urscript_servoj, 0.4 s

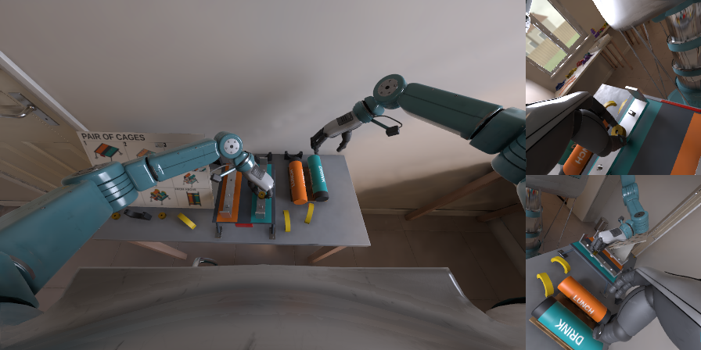R joints 79 44 -89 72 119 -64 -74, 507 -221 993, 0 0 -100, -1 100 0, 64, tips 15 7 124, 24 86 125, 7 86 125. L joints 56 21 -77 84 88 -64 -62, 382 6 897, 0 0 -100, 39 92 0, 8, tips 16 -32 124, 16 -64 125, 7 -45 63. Torso joints 405. Base. Head 0 57. Camera 108 0 1448, 54 0 -84, 0 -100 0
servoj([1.3840, 0.7734, -1.5536, 1.2653, 2.0728, -1.1167, -1.2861]) # right
rq_move(86) # right
set_thumb([0.015, 0.007, 0.124]) # right
set_index([0.024, 0.086, 0.125]) # right
set_middle([0.007, 0.086, 0.125]) # right
servoj([0.9801, 0.3694, -1.3376, 1.4612, 1.5360, -1.1176, -1.0816]) # left
rq_move(235) # left
set_thumb([0.016, -0.032, 0.124]) # left
set_index([0.016, -0.064, 0.125]) # left
set_middle([0.007, -0.045, 0.063]) # left
set_torso([0.405])
set_base([0.000, 0.000, 0.0000])
set_head([0.0016, 0.9996])

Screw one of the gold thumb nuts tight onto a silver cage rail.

servoj([1.3837, 0.7738, -1.5532, 1.2650, 2.0735, -1.1170, -1.2870]) # right
rq_move(87) # right
servoj([1.0285, 0.2553, -1.3522, 1.2807, 1.6393, -1.3110, -1.4274]) # left
rq_move(255) # left
set_thumb([0.019, -0.066, 0.108]) # left
set_index([0.021, -0.032, 0.110]) # left
